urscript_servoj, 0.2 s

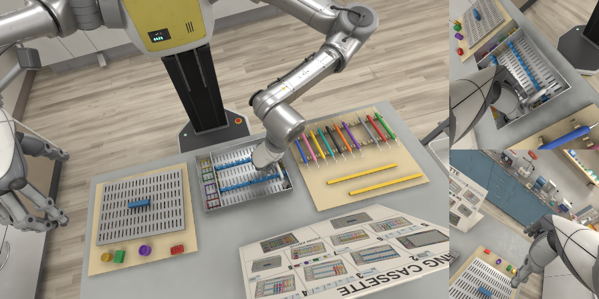R joints 92 64 -59 87 -102 85 -137, 680 -208 395, 0 0 -100, 100 0 0, 104, tips 9 -10 133, 25 112 135, 7 113 135, -11 113 131. L joints 56 54 -62 111 79 -78 -24, 576 214 34, -2 43 -90, -2 90 43, 6, tips 16 -35 134, 16 -67 136, 7 -48 73, -11 -44 65. Torso joints 749. Base. Camera 882 85 721, -50 -2 -87, 21 97 -15
servoj([1.6125, 1.1194, -1.0231, 1.5229, -1.7880, 1.4765, -2.3841]) # right
rq_move(0) # right
set_thumb([0.009, -0.010, 0.133]) # right
set_index([0.025, 0.112, 0.135]) # right
set_middle([0.007, 0.113, 0.135]) # right
set_ring([-0.011, 0.113, 0.131]) # right
servoj([0.9777, 0.9450, -1.0753, 1.9368, 1.3829, -1.3671, -0.4220]) # left
rq_move(241) # left
set_thumb([0.016, -0.035, 0.134]) # left
set_index([0.016, -0.067, 0.136]) # left
set_middle([0.007, -0.048, 0.073]) # left
set_ring([-0.011, -0.044, 0.065]) # left
set_torso([0.749])
set_base([0.000, 0.000, 0.0000])

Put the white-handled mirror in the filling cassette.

rq_move(231) # left
set_thumb([0.015, -0.032, 0.134]) # left
set_index([0.016, -0.067, 0.135]) # left
set_middle([0.007, -0.047, 0.078]) # left
set_ring([-0.011, -0.043, 0.070]) # left
set_base([0.000, 0.000, -0.0003])
